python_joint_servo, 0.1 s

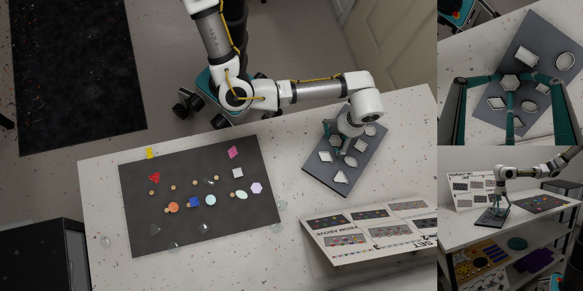R joints 38 18 -58 82 41 -91 42, 569 -88 30, 0 0 -100, 99 11 0, 50, tips 0 -32 199, 27 16 199, -27 16 200. Torso joints 531. Base. Camera 544 -661 1242, -21 22 -95, 74 67 -1
arm.servo_j([0.669, 0.320, -1.005, 1.437, 0.713, -1.591, 0.741])
arm.gripper.move(0.050)
arm.move_thumb(0.000, -0.032, 0.199)
arm.move_index(0.027, 0.016, 0.199)
arm.move_middle(-0.027, 0.016, 0.200)
torso.move(0.531)
base.move(0.000, 0.000, 0.000)

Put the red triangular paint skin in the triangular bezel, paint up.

arm.servo_j([0.672, 0.322, -1.001, 1.448, 0.716, -1.602, 0.743])
arm.gripper.move(0.051)
